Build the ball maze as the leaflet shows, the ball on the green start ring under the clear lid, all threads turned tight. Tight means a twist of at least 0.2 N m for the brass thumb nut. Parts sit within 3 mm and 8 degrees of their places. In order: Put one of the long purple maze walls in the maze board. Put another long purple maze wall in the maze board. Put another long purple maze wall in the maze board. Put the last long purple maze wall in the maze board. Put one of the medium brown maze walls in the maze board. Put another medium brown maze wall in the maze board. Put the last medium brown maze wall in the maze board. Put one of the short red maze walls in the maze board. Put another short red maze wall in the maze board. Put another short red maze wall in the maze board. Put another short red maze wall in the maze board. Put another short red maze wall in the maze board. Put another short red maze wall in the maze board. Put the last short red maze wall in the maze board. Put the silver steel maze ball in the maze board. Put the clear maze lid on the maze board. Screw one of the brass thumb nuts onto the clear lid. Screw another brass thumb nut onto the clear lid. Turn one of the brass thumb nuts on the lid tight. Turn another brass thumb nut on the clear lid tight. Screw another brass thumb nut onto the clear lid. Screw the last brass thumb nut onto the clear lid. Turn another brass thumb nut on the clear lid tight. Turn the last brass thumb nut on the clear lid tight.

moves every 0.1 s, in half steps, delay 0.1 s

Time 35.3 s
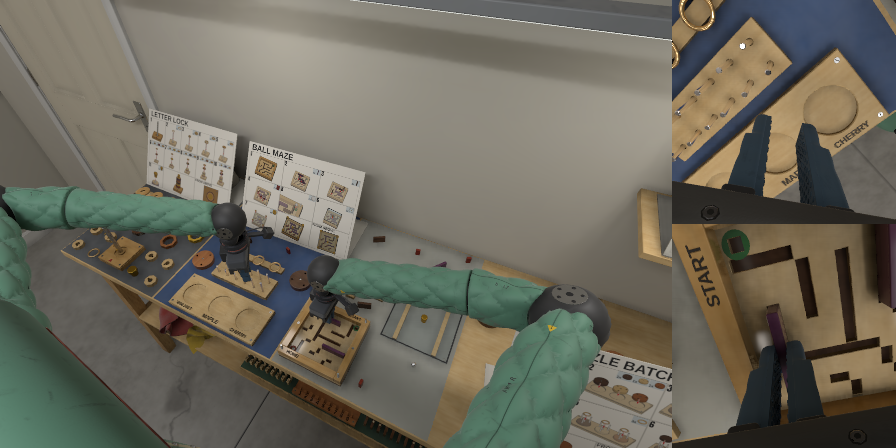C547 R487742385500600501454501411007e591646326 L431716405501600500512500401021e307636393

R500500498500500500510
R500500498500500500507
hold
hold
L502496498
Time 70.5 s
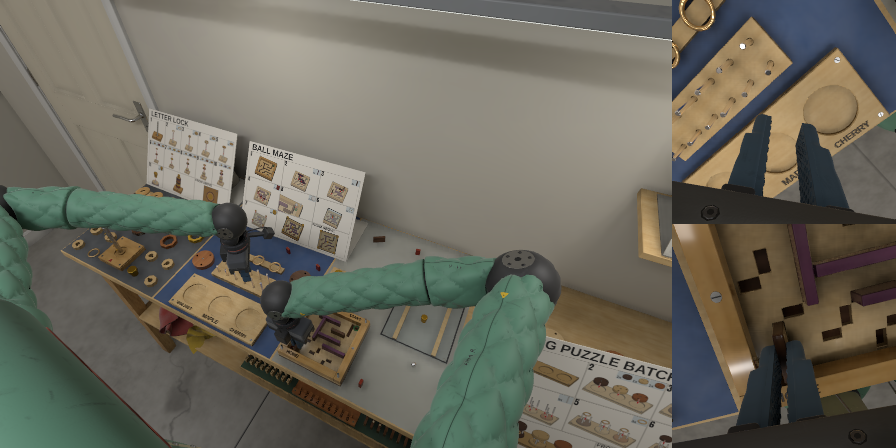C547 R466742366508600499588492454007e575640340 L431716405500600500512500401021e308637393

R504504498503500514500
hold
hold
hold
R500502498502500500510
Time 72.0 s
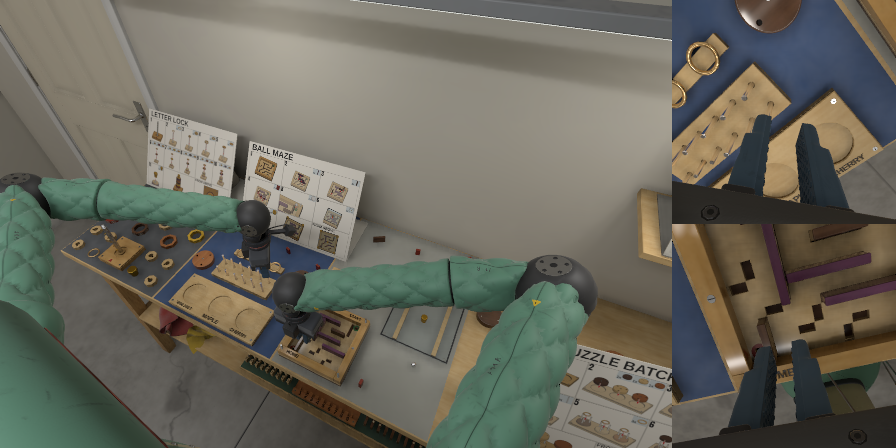C547 R475729365501600501587499451014e588633330 L449718411497600502511502401021e328638406

R610470469500510500500 L616504530504500504500e627514555
R613476466500510500503 L614506530506500504500e631514549
R610478467500510500500 L612504532506502504500e632512541
R612476468498510500500 L614504534504502506500e636508537
R614476470498512500500 L614508540504500506500e636510529
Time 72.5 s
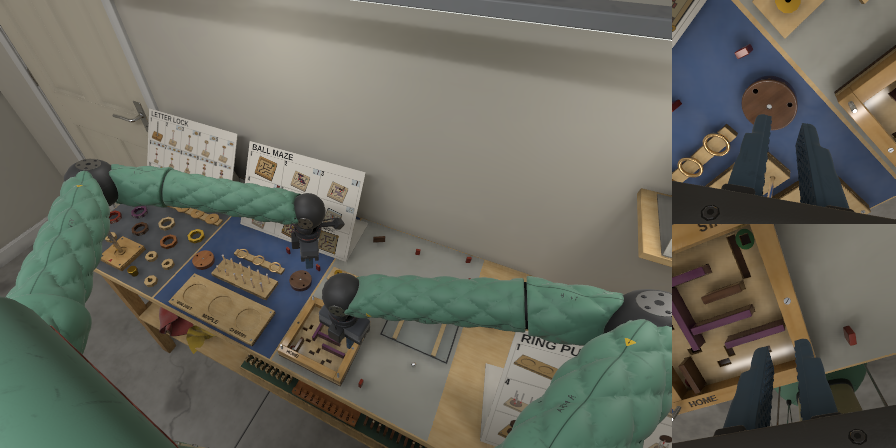C547 R504723357500600501583500444018e610625305 L479719420491600505510506401021e360639418

R610478469500512500503 L609510546506500506500e629516521
R612474472500510500500 L604504557506502504500e625508515
R610480467500510500500 L596510565506502506500e624512508
R600478471500510500500 L591508574506502506500e622506504
R586480476500508498500 L587508580508502507500
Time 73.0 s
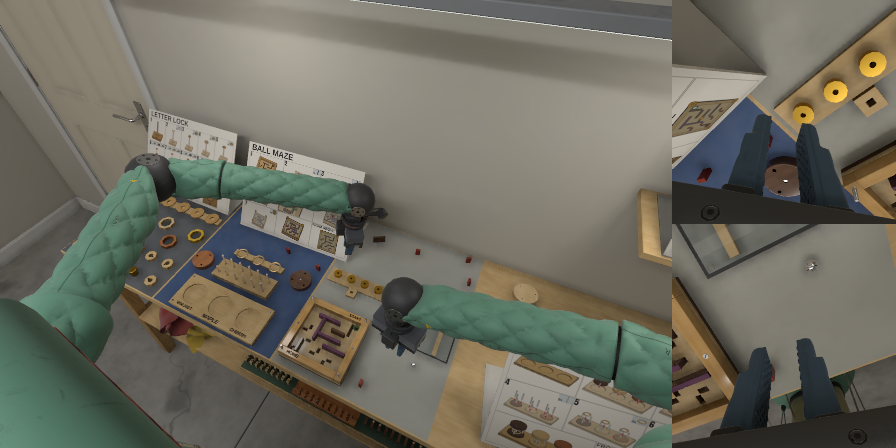C547 R533717350499600501577501436021e625621274 L506723435485599508509510401021e390640421

R559488484498506498500e518498447 L580508586508502507500
R537488490e508494472 L578508590508502507500
R514494497e505498490 L569512583506502506500
R502498498500500500500e498504504 L557516568506502504500
L537514545504502502500
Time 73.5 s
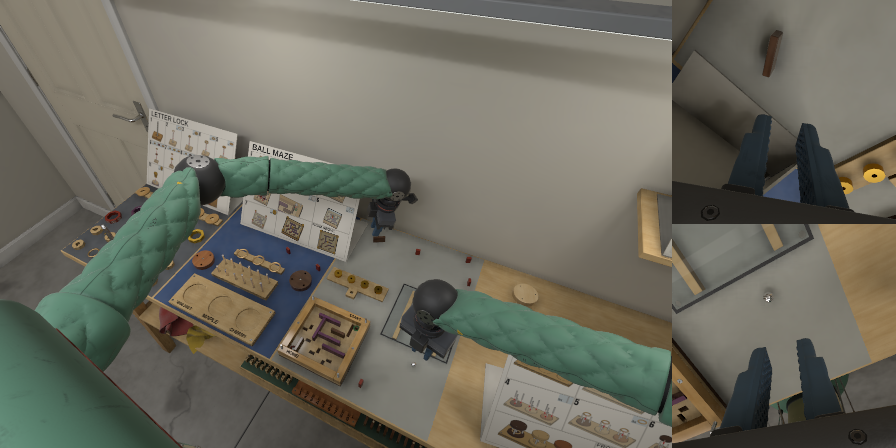C547 R542716347500600500575500434021e628620265 L526726456479597512507514401021e417642418

L518512525
L501508510502500500500
L498500502
hold
hold
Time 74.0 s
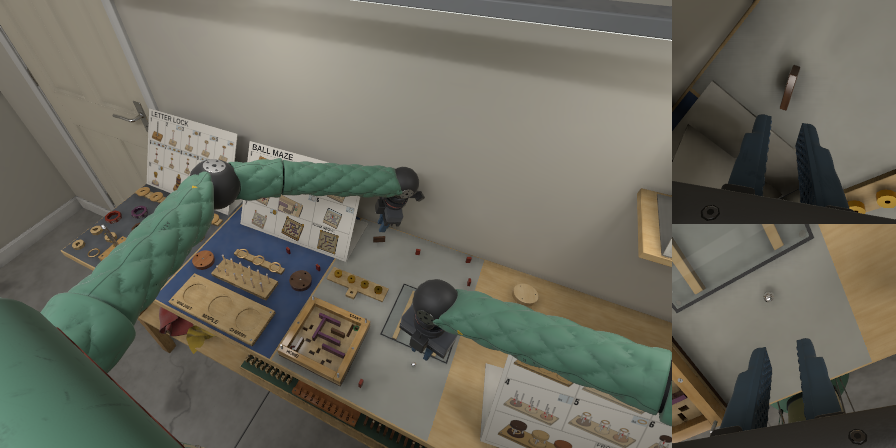C547 R542716347500600500575500434021e628620265 L529728459478597514506515401021e421643417

hold
hold
R494498500 L496498502
L492498501
R494498500 L492498501
hold
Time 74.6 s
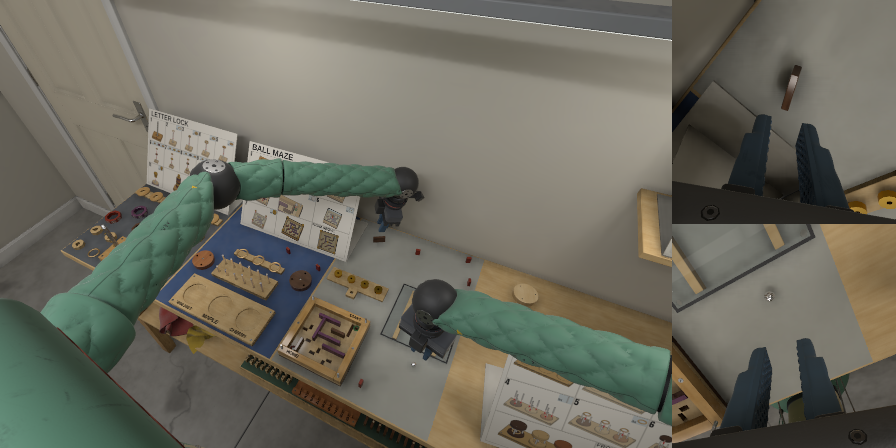C547 R542716347500600500575500434021e628620265 L528729460478597514506515401021e421644417

R496496500 L498496500
hold
L498500498
L494518500500502500500
L492540499500504500500
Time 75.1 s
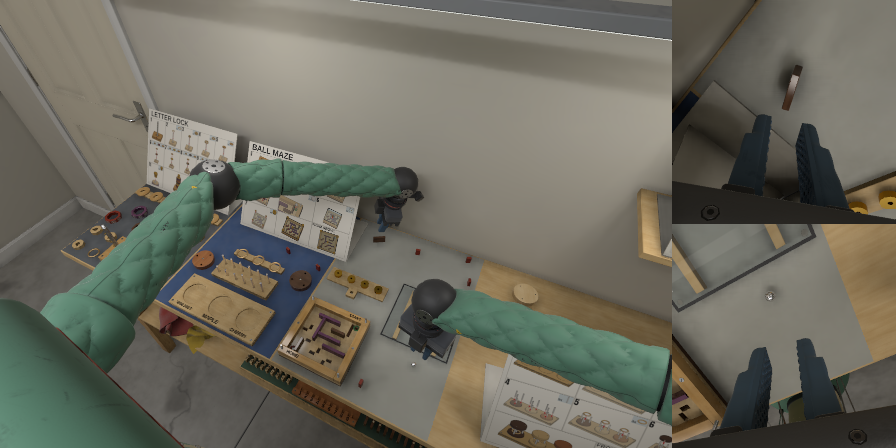C547 R541716347500600500575500434021e628620265 L528730460478597514506515401021e421644417

L496554504
L500556504
L498544504
L496530502
L494514500
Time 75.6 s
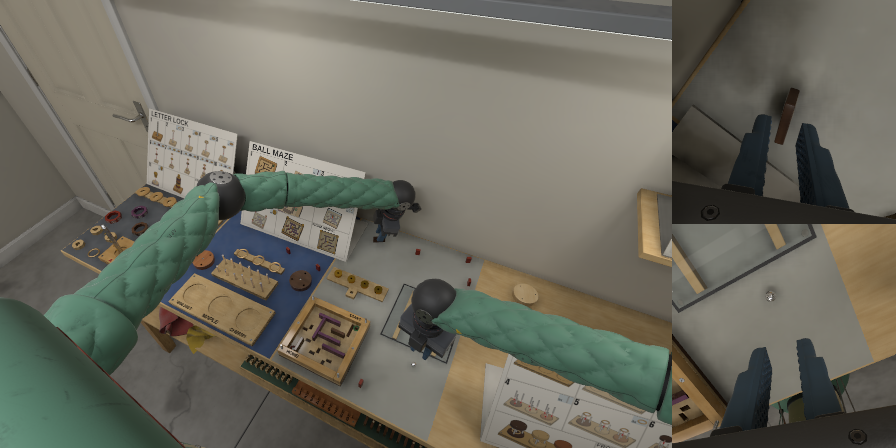C547 R542716348500600500575500434021e628620265 L528743461478597514505515401021e423652416

L496506498502500500479
hold
L498498500
hold
R502498502500502498500 L496494500
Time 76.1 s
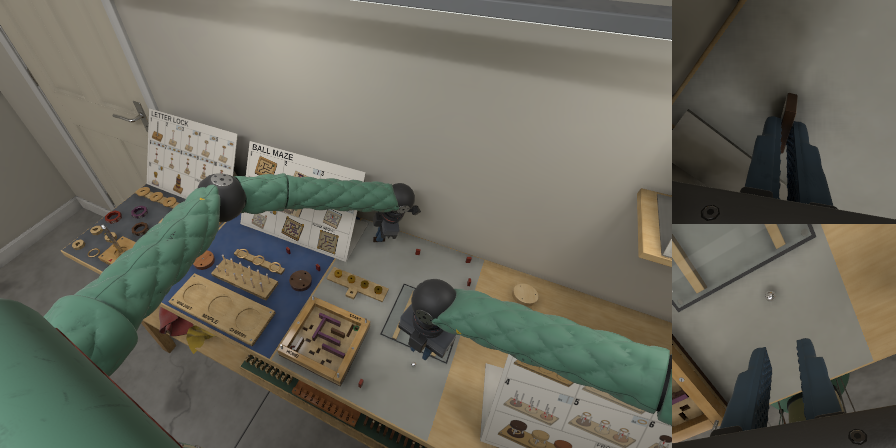C547 R541716347500600500575500434021e628620265 L528744461478596515505516401007e423653416

R513500509502510496500 L498478498e514496495
R531502520506522494500 L498456496e514484499
R558504538511538491500 L499424488500498500500e508470503
R583508554511554485500 L496406472498494500500e500462506
R596508561511562479500 L484414439494480500500e485472507
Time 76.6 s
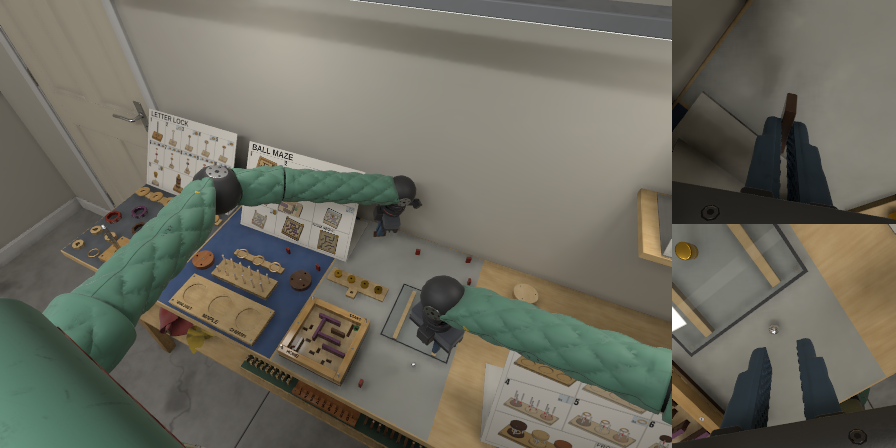C547 R556718357509599505550500414021e628620264 L527728457478597514508516402007e420644418

R600508563512564477500 L468442408492468499500e470492506
R602508563508564476500 L460468387490460499500e462508505
R604510563506566474500 L454484379488456497500e460518505
R604510561502566474500 L454498377488456497500e458530503
R602506561500566474500 L456496377488456497500e460530501
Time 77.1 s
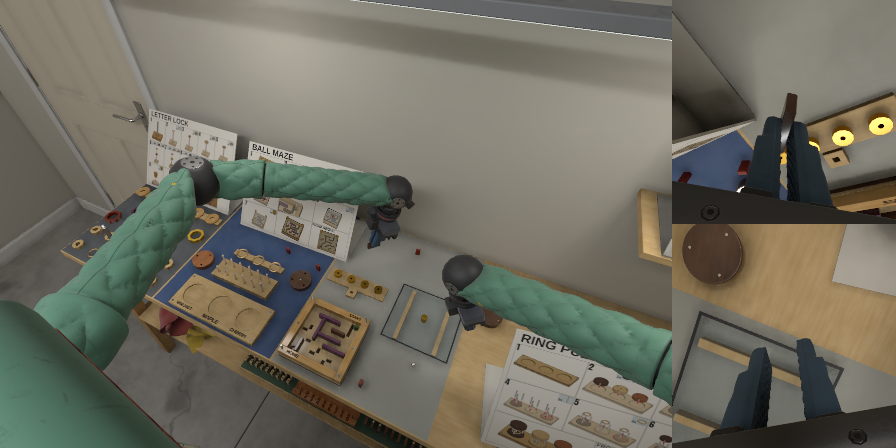C547 R581721372530595499500499400021e626620272 L518722431478598500539509408007e406643420

R600508557498566474500 L456502377488454497500e458530501
R602508557496568474500 L455504373490454495500
R600508555492568475500 L456508375490454495500
R595508555490564477500 L458510377490456495500
R581514548487556481500 L458516379490456493500e454540493
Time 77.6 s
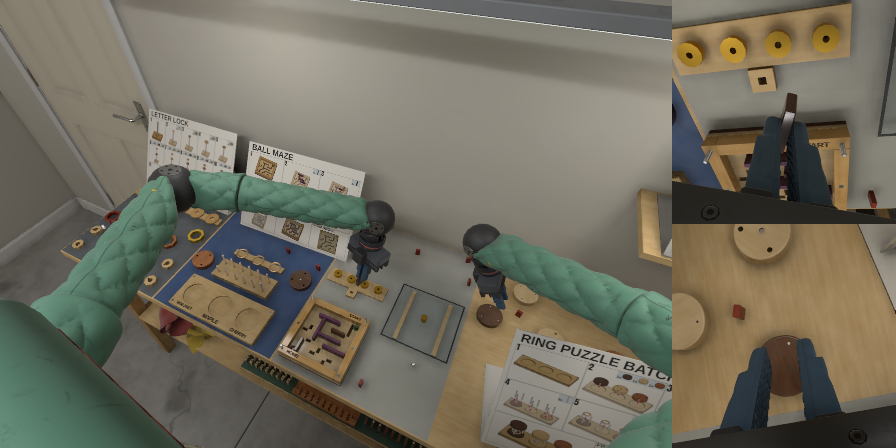C547 R609724387541586469440499420021e619625290 L507724397486598484574499433007e391651420

R566518539489548485500 L460522383490456493500e457542491
R541520523493530489500 L465532397492462493500e463546489
R517520509496512494500 L473540422494472496500e475546490
R504510502500504498500 L483540451496484496500e489536491
L493532480498494498500
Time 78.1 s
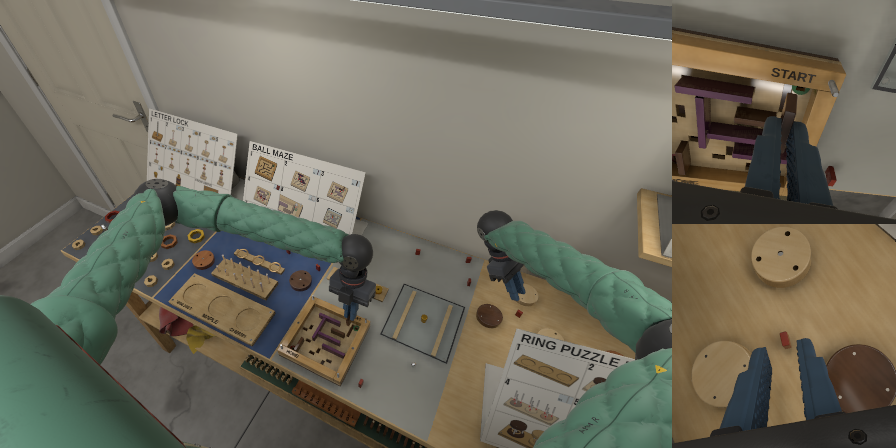C547 R617729392538582457425500434021e613630300 L501732378495597477588494453007e382659418

L498516496
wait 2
L498498498
R498496498
hold
R498496496
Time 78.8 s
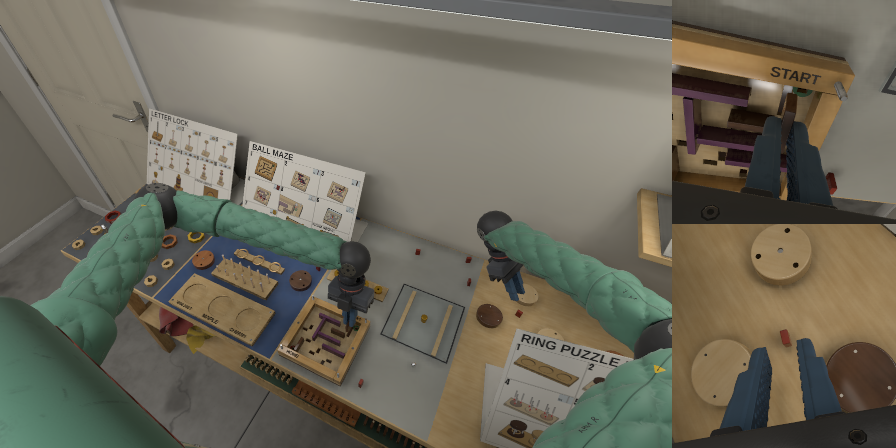C547 R617729392538582457425500433021e613630300 L501735377495597477588493454007e382661418

R498496496 L498498498
hold
hold
L498498498
L500508498
R500498498 L500518496
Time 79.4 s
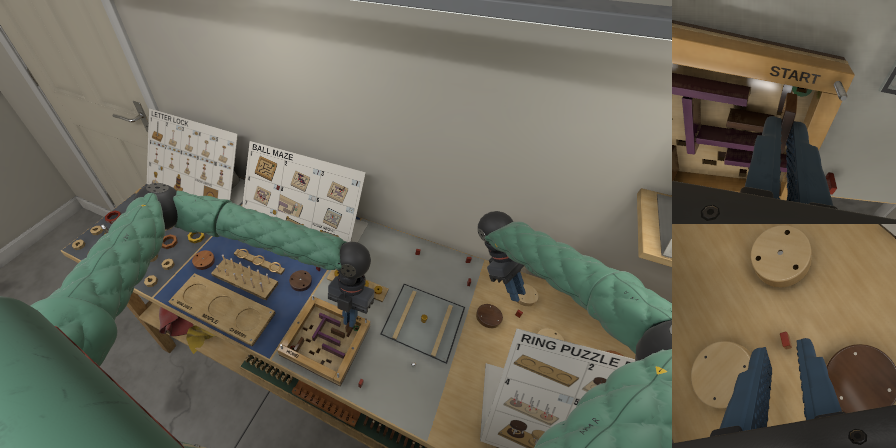C547 R617729392538582457425500433021e613630300 L501735377495597477588493454007e382661418

R504516494500496500500 L498522496
R511534489500492500500 L498520496
R517544481 L498514498
R522542477 L498510498
R515536479 L498504500
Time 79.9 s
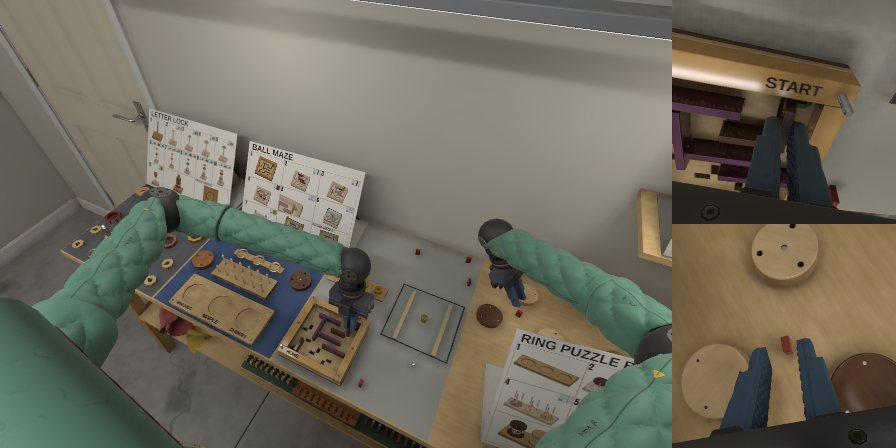C547 R621737389540582458428500431021e614634298 L501740377495597477588493454007e382664417

R509526485 L500502502
R505514492 L498502504
R502506498 L496502506
R498500500 L496504504502498500500
L496506502504498502500
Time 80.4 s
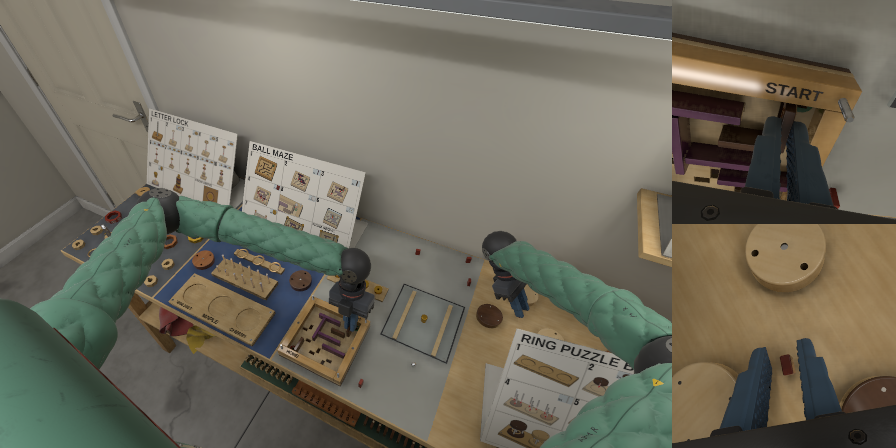C547 R623742387539582458428500431021e614636298 L501741377496597477588493454007e382664417

L498508498508500507500
L498510496509500511500
hold
L500500498
hold
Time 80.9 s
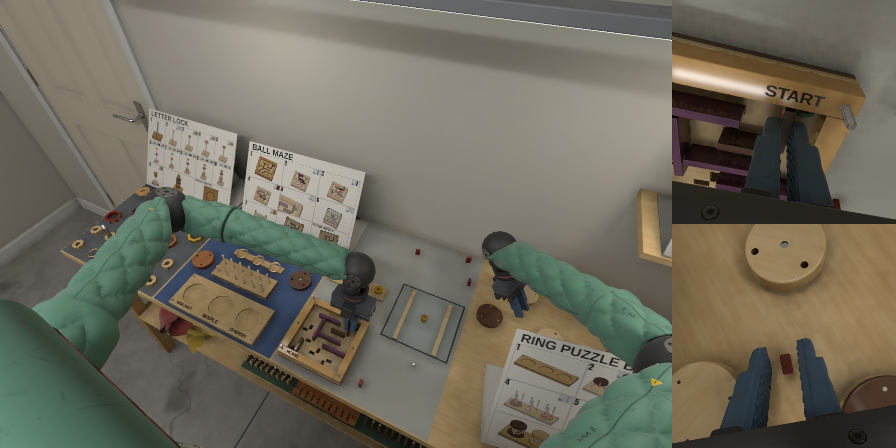C547 R623743387539582458428500431021e614636298 L501742377490598481589500454007e386663417

hold
hold
R498496498500500500479 L498500498500500500510
L498500498500500500507
hold
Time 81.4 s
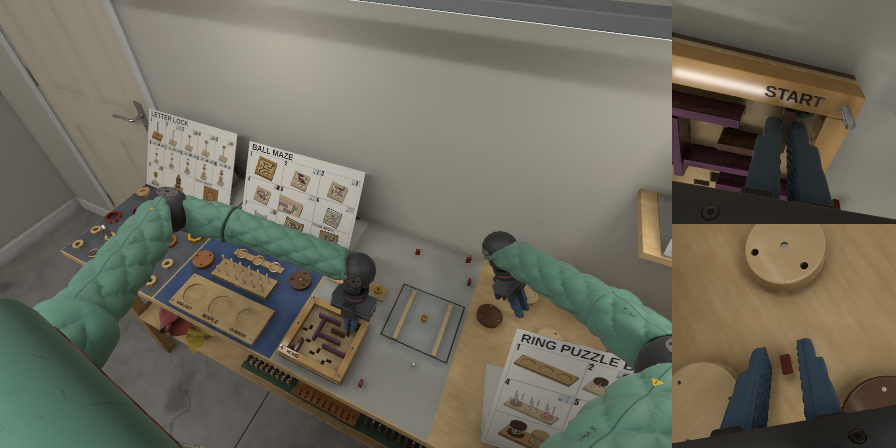C547 R623742387539582459428500431007e615636297 L501742377490598481589500454008e387663417

hold
R498494500 L498494498
R496480502 L498478498
R489460507 L496460502
R471430516 L483438521502490498500e480468507
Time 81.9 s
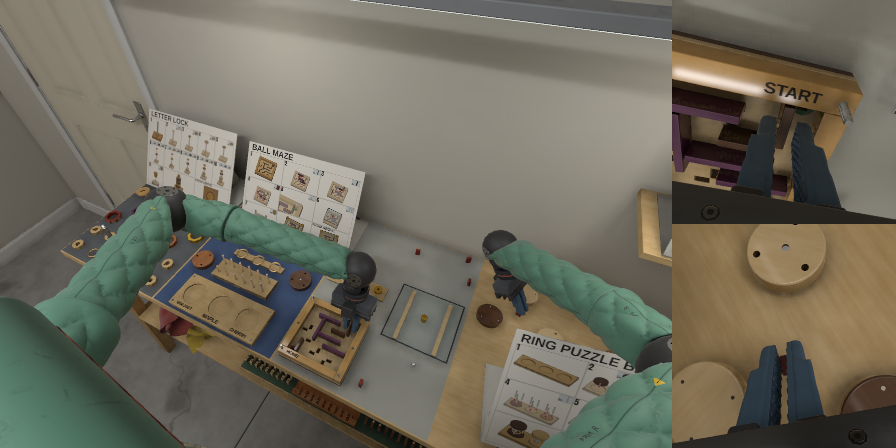C547 R622739387539582459428500431007e615635297 L501739377490598481589500454014e386662418

R448412523e482464533 L467428544504478498500e453460507
R415420516498496500500 L447440575506466496500e426464501
R387442504498494500500 L431466594508458499503e410478494
R374470489498492502500 L427480607508452499500e409486488
R371484483500492502500 L428484609508450499504e413484486
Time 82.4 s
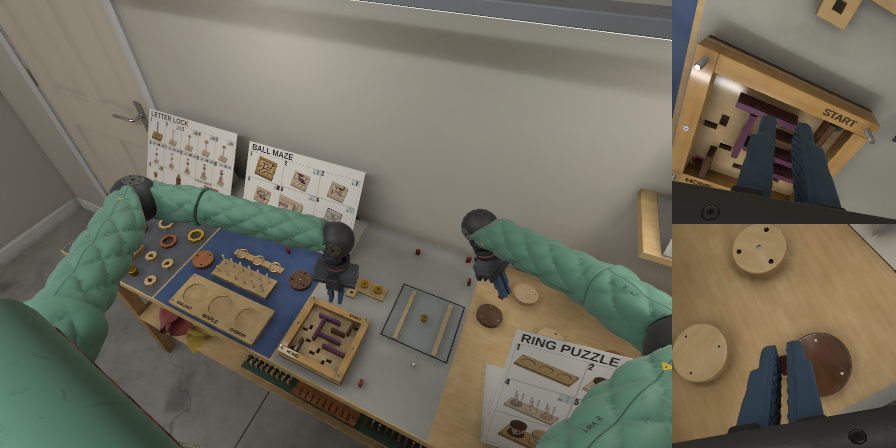C547 R600723390541582460431500428007e613625301 L488727396497599485598500483017e365653417

R369492477500492504500 L426488609510450499500e419482484
R369492477500492504500 L427490607510450501500
R369490477498494504500 L427492607510450503500
R367490477498492502500 L426496609510450503503
R367492477498492502500 L425500607510452503500e457492485
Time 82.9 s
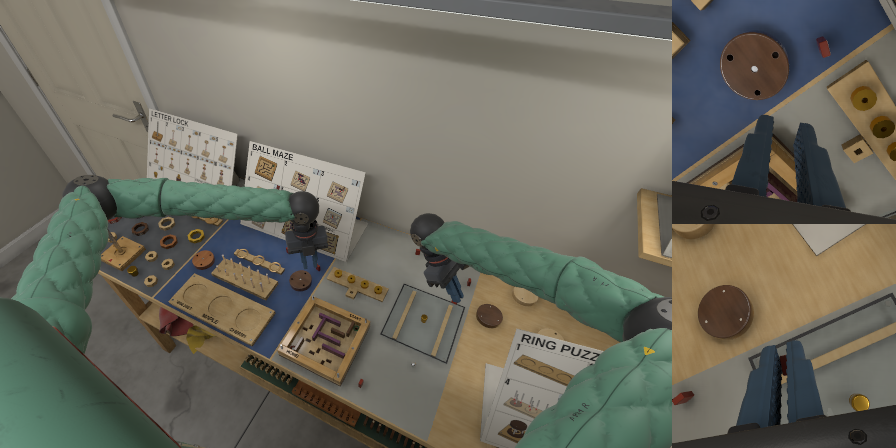C547 R563721384543583463437498422007e608625308 L467725428502600494595500532021e344649412

R371494477500492504500 L427502603510454503500e467492488
R369498475500492504500 L433504596510456505500e477498490
R373502475500492504500e450512561 L447508579508462505500e490504495
R369504475498492504500e431484575 L464512554504474502500
R371504477498492504500e427484577 L478514529502486502500
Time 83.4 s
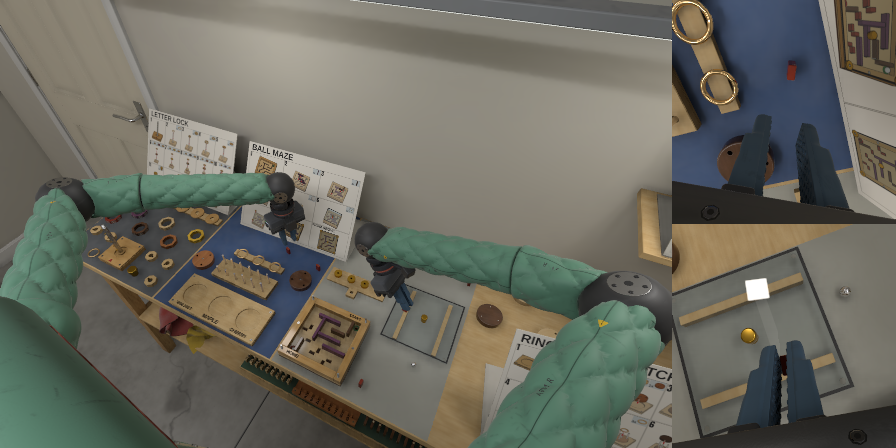C547 R533721380543583466443496418007e596624322 L453728448500600499581500559021e335647408

R371504477500492502500 L491508509502494502500
R373506477500492502500
R373512475500492504500
R373506477500492504500
R375508477500492502500
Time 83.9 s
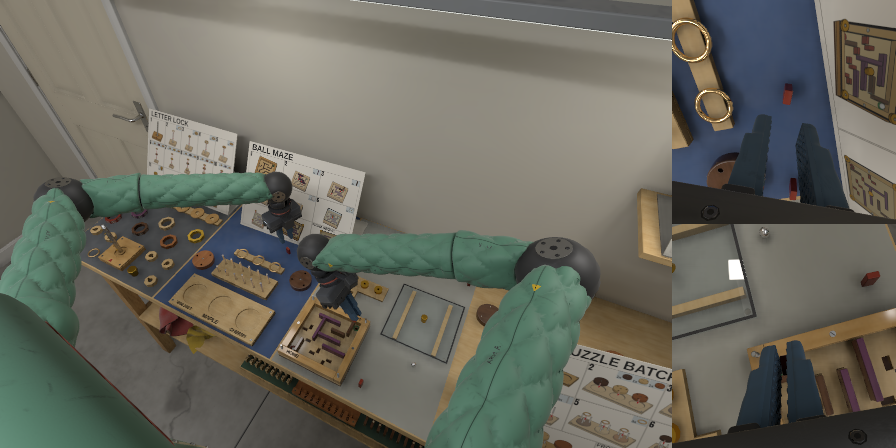C547 R499723374544584468449494414007e578627338 L452729449499600500579501561021e335647409

R375512475498492502500
R389524480500494502500e418534551
R413536484500494502500
R453538489
R482528493
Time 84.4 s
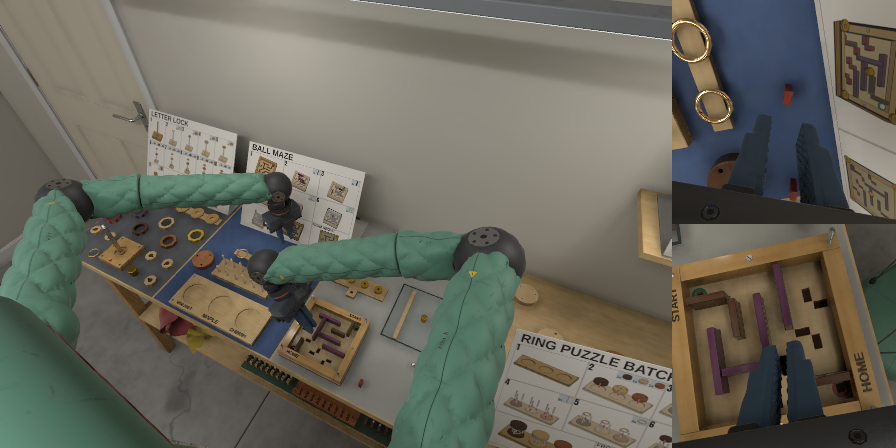C547 R474731370545584470454493412007e560635349 L452729449500600500579500561021e335647409

R498516496
hold
hold
hold
R500508498
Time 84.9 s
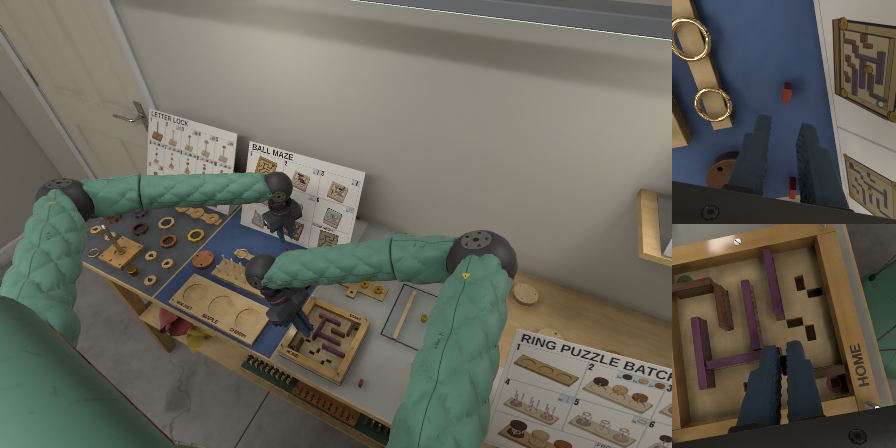C547 R474733370545584470454493411007e559637350 L452729449499600500579501561021e335647409

R502520496 L500500496
R500524496502500500500 L504518496500494500500
R500520496 L504538498500488500500
R498514498 L500554502
R500510498 L494554506
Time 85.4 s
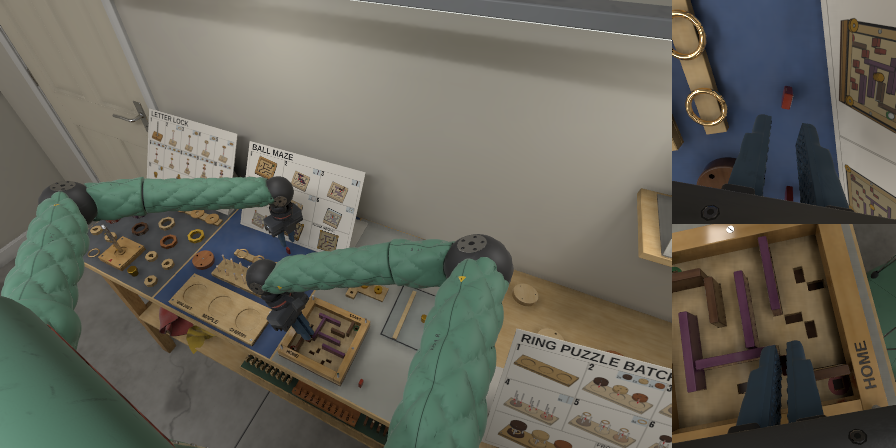C547 R474739370545584471454494411007e558640350 L452738450499600499576501565021e337651409

R502504496 L494546504
R504500496 L498528500
R506502496 L500516496
R508502499 L502506496e514504505
R506502498500500498500 L502500498
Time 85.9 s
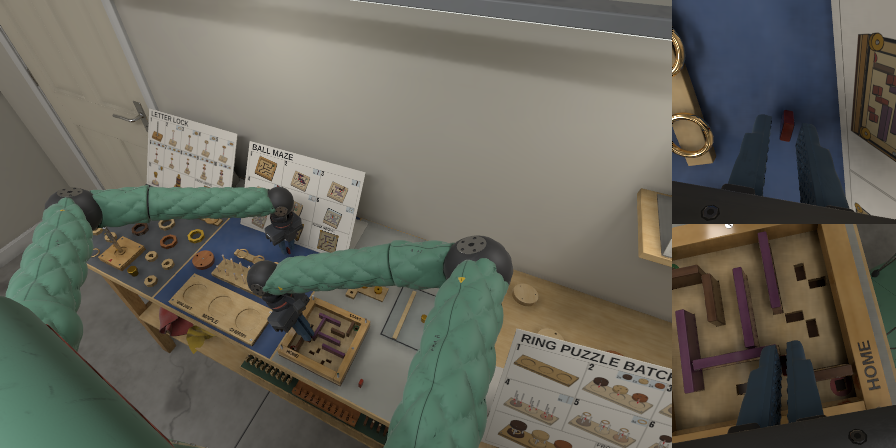C547 R474739370545585471454493411007e559641350 L452744450500600500576500565021e338654408

R502504498502500496500
R498506496505500490500
R496508496507500486500
R496508496507500488500
hold
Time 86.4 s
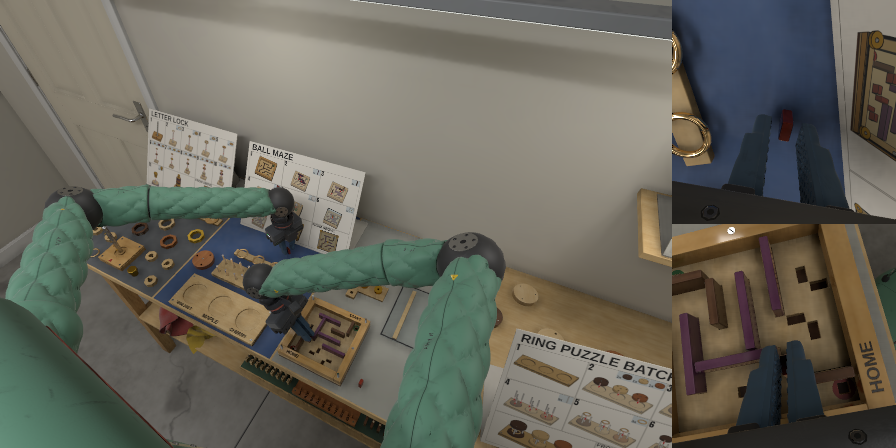C547 R474739370552581473454501411007e554640352 L452745450500600500576500565021e338654409

hold
hold
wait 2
L502494498
hold
hold
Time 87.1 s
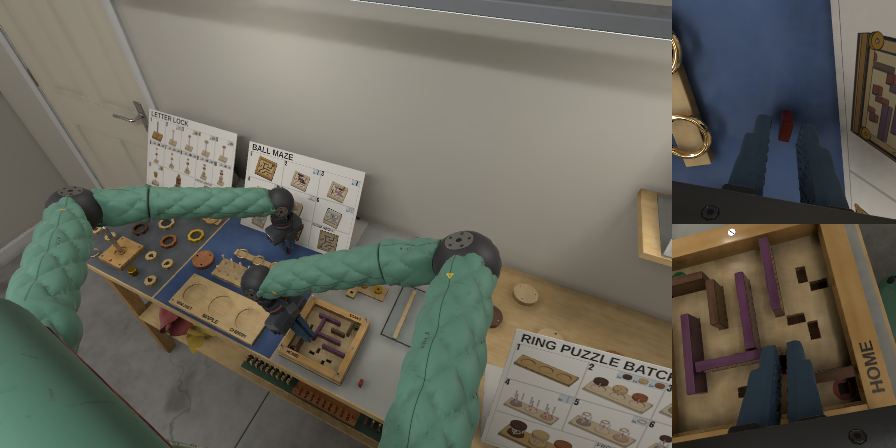C547 R474740370552581473454501411007e554639352 L452744450500600500576500565021e338654409

hold
R498498498
R498490498500500504500
R500480498499500508500
R502470498497500510500
R504470496495500510500
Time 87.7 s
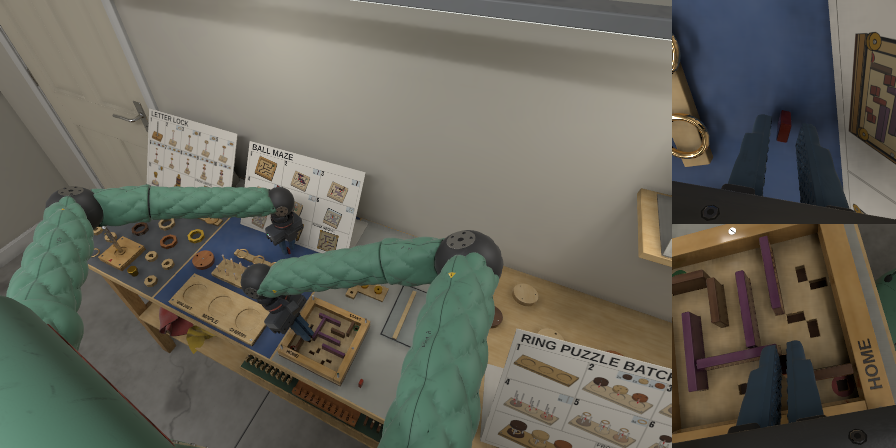C547 R474737370549583473454498411007e557638351 L452745451500600500576501565021e338654409

R502476496495500510500
R500486498
R502494498498500502500
hold
hold
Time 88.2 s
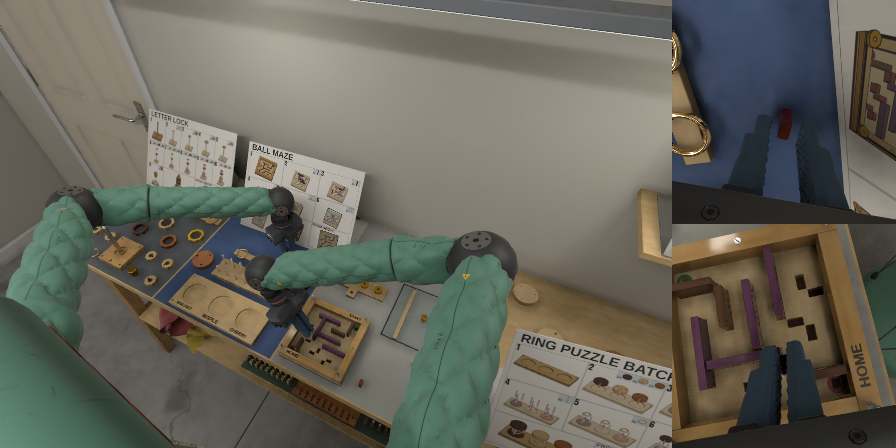C547 R474734370545584471454494411007e559637350 L452744450500600500576500565021e338654409

hold
R500498496
hold
R500500496
R502500496
hold
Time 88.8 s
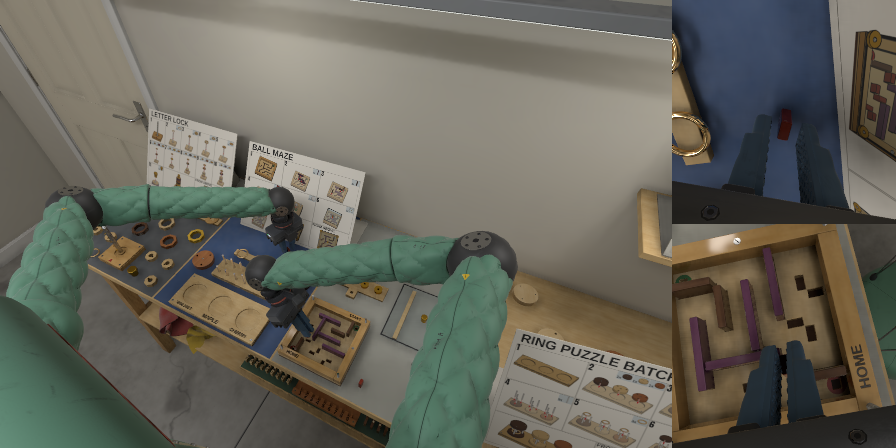C547 R474734370545584471454494411007e559638350 L452744450500600500576500565021e338654409

hold
hold
R500508496502498502500
R502518496
R502522496502498502500
R500518496
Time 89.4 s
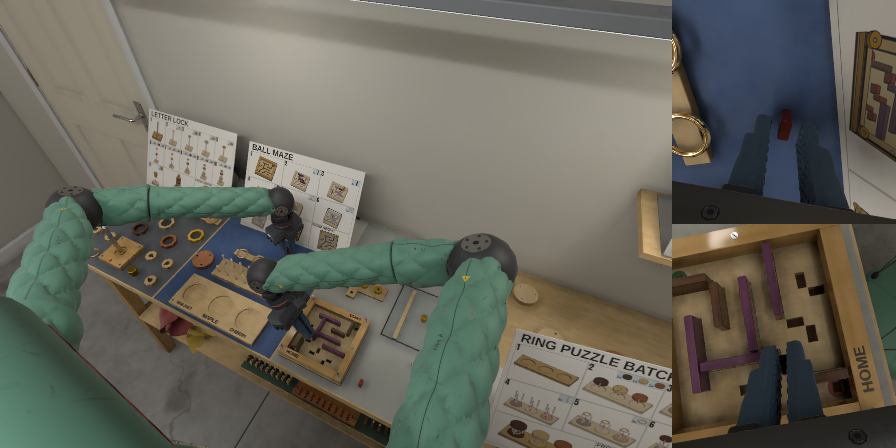C547 R474738370544585472455494411007e560639349 L452744450500600500576500565021e338654409

R498514496
R500510498
R502504498
R504502496
R506504494
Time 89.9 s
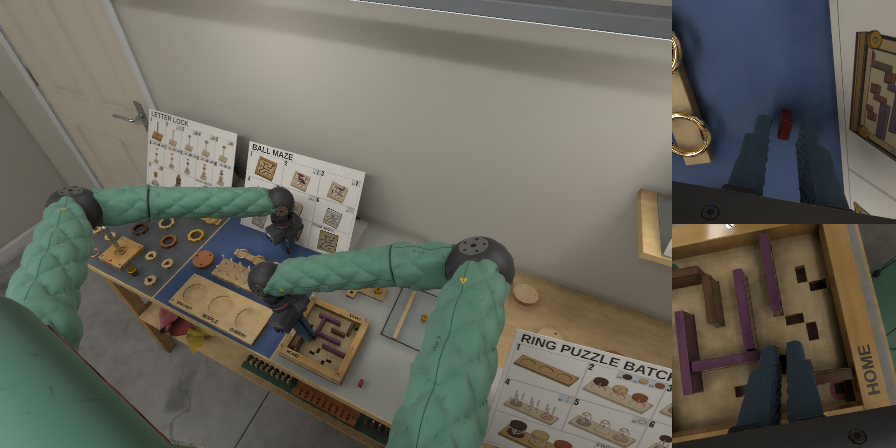C547 R474739370544585472455494411007e559641349 L452744450500600500576500565021e338654409

R508504495
R508504497497500492500
R506502500493500483500
R498500500491500479500
R498500500493500480500e442482528
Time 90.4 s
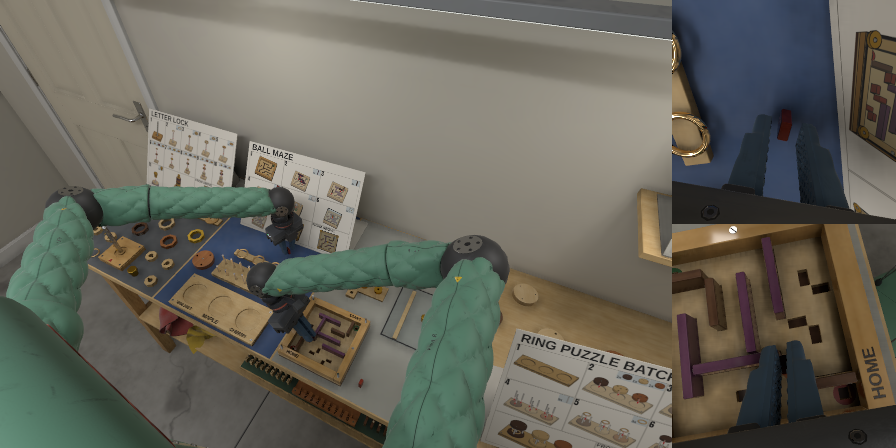C547 R475740370551580468455494411007e555641352 L452744450500600500576501565021e338654409

R498502500499500484500e444472526
R498500498503500486500e450468523
R498500498505500490500
R498500498505500492500
R498502498
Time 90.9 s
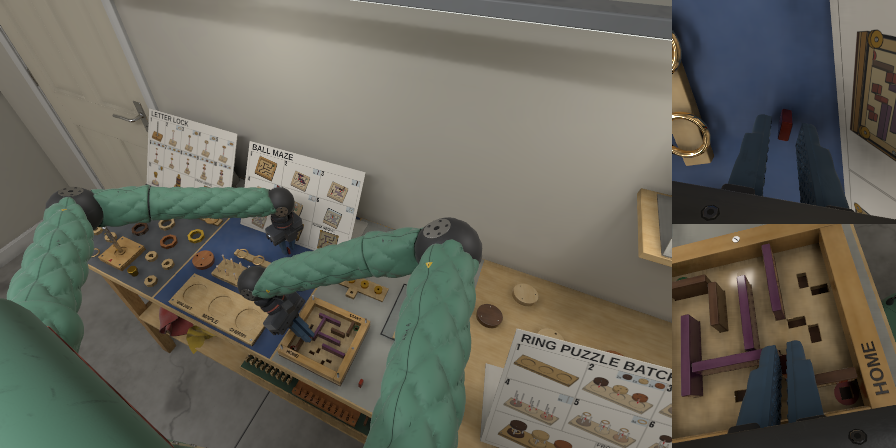C547 R474740370560573469454500411007e545635356 L452744450500600500576500565021e338654409

R500502498502500498500
hold
hold
R500502498502500502510 L500498498500498500479
R500502498502500502507
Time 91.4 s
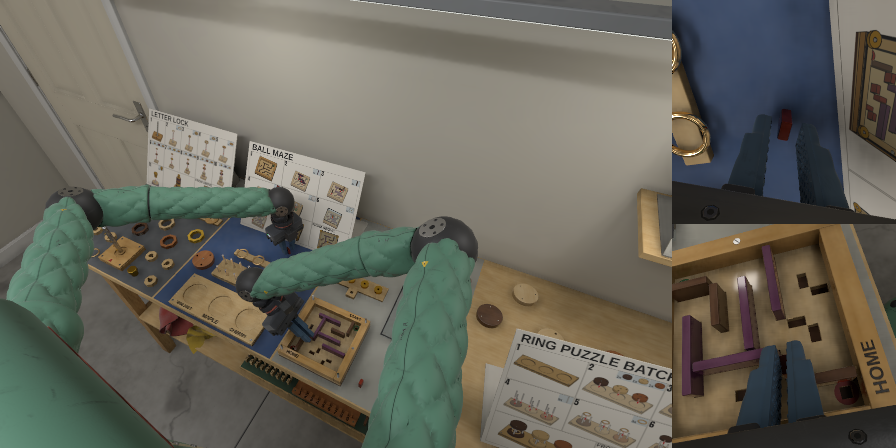C547 R474741370561573469454500411007e544635357 L452744450500600500575501566021e338654409

hold
R500500496
R500496496
hold
R500488498 L500486496
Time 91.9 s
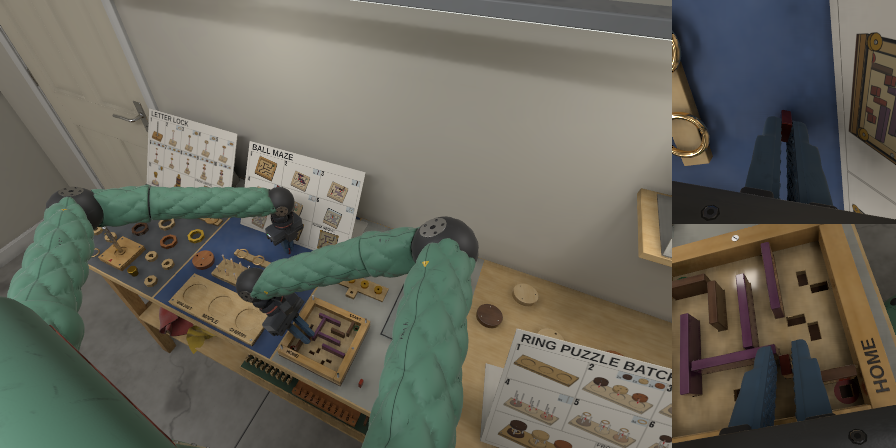C547 R474741370560573469454501411014e544635356 L452745451500600500575501566007e338654409

R500472496 L502470496
R510452495502498502500 L505442492502502500500
R527434490503494508500 L507410482500504500500e498468504
R553434482507488515500 L517402457500514498500e498466504
R582448472510480523500 L528420420500530498500e502474504
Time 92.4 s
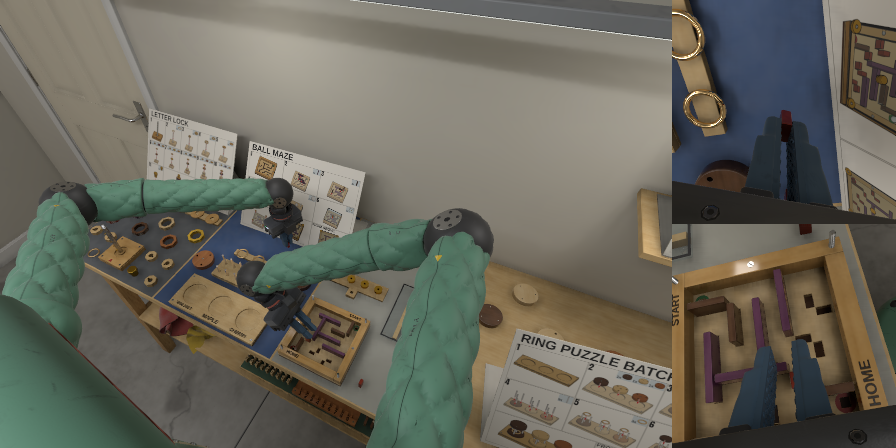C547 R481728368557579476460501409014e554624352 L454727445501600500580499560007e335647409

R599470467510476529503 L536456388500542498500
R604476467510476531500 L539476376498548498500
R600480467508476531504 L539490374498548498500
R602480467508474531500 L539496372496550496500
R601480465506474530500e633482369 L537498372496550496500e531508512
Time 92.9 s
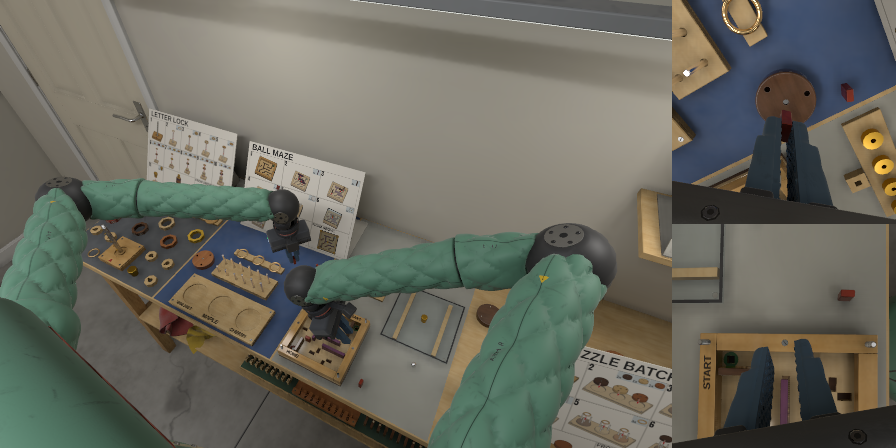C547 R505723360538592492479500402018e590616327 L463723416503600499596497526007e337648409

R597480463504476530500e620488362 L535500376496548498500
R595480464502476530503e614494351 L535504376498548498500
R599480463502476530500e607500339 L537508374498548498500
R595478464500476530500e591502340 L539510376496548498500
R587480466500478528500e570508352 L537516374496550498500
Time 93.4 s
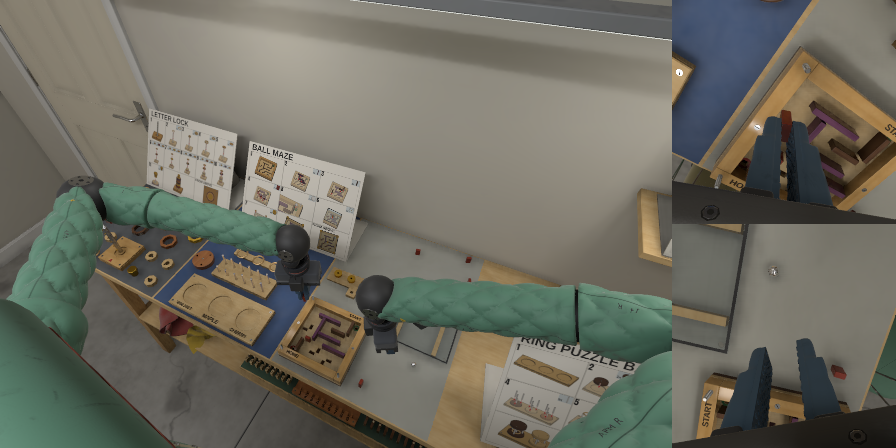C547 R530718351513599500501500400021e619613287 L473724385504600496598495483007e349650413

R568486473499482522500 L532522384496546498500
R549488481499488516500 L527532398496540498500
R527492490499492510500 L519540423496530498500
R508494497 L509540459498516498500
L501528486
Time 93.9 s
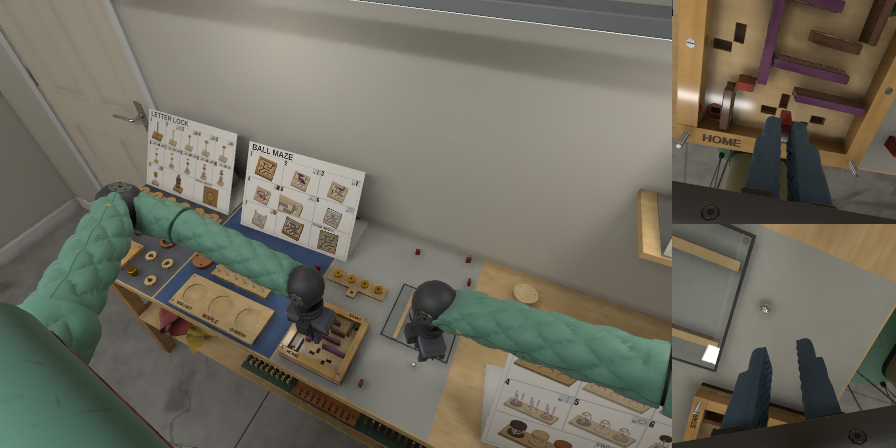C547 R542716347500600500512500401021e627614267 L479734362504600492589493454007e362658415

R496496500 L498514498
hold
hold
hold
hold
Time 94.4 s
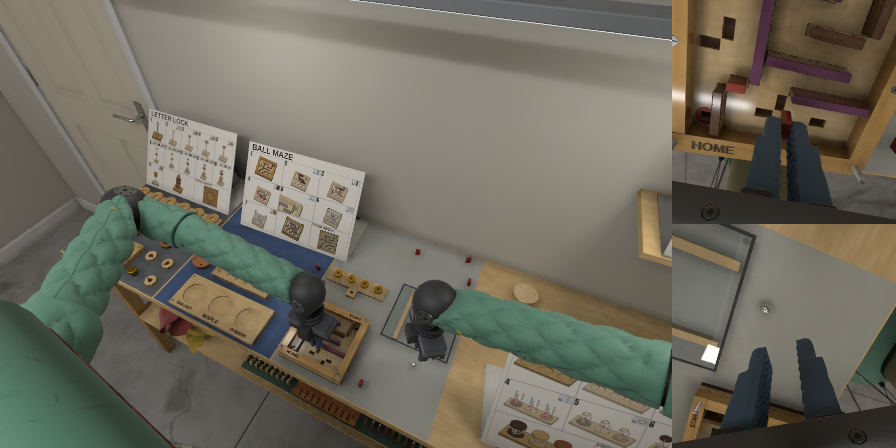C547 R542716347500600500512500401021e627614266 L479735362504600492589493454007e363660415

hold
R496498502 L496498502
hold
L496498500
hold
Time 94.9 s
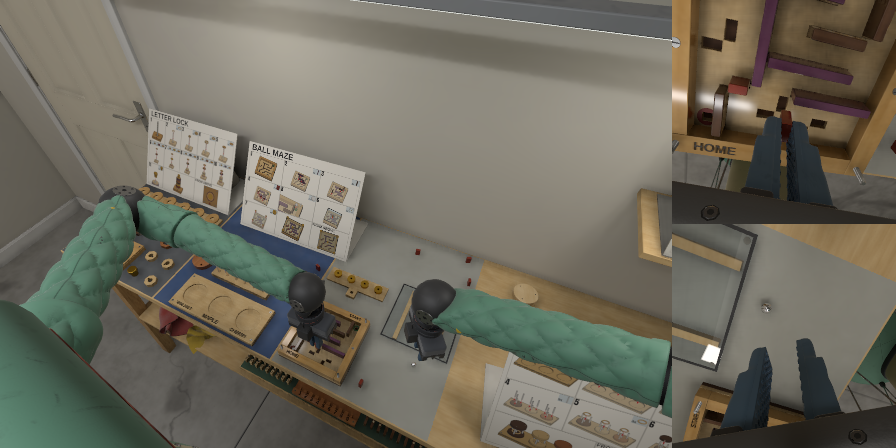C547 R542716348500600500512500401021e627614267 L479735363504600492589493454007e362660415

hold
L498510498
L498522498502500500500
L498524496
L498518496
L498514498
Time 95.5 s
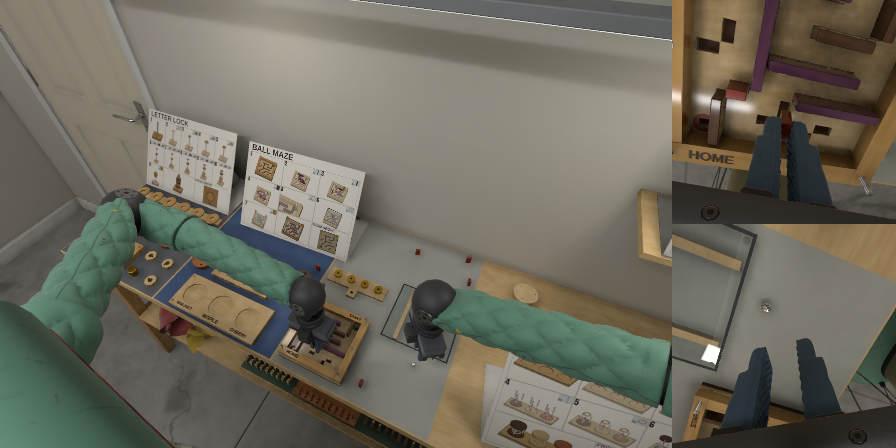C547 R542716347500600500512500401021e627614267 L479739362504600493589493454007e363662415

L498510498
L498506500
L500502504
hold
L498502506
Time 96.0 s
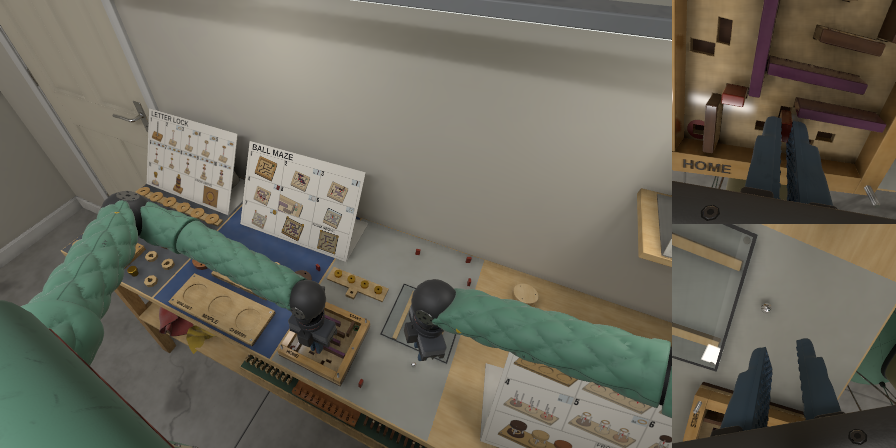C547 R542716347500600500512500401021e627614267 L479741362504600492589493454007e363663414

L496502504502500500500
L496502500504500500500
R496496500 L498504498512500505500
L498506496516500507500e539498509
hold
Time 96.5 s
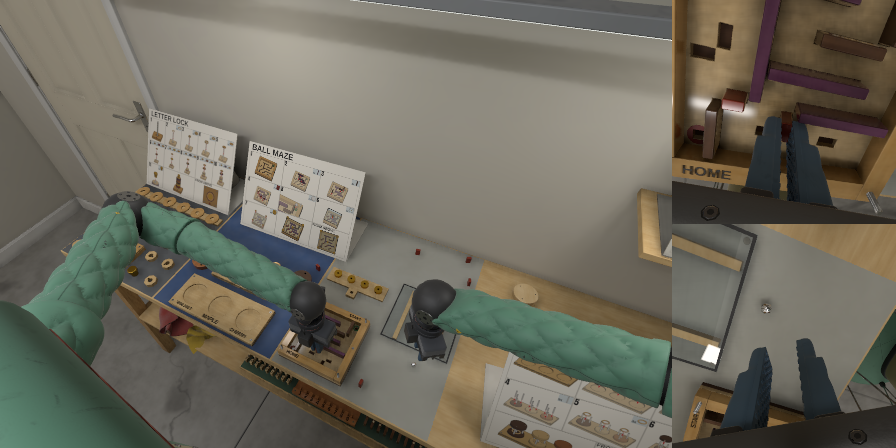C547 R541716348500600500512500401021e627614267 L479742363502600498589497454007e366663415

L498498496504500502500
hold
hold
L498500498500500500510
L498500498500500500507
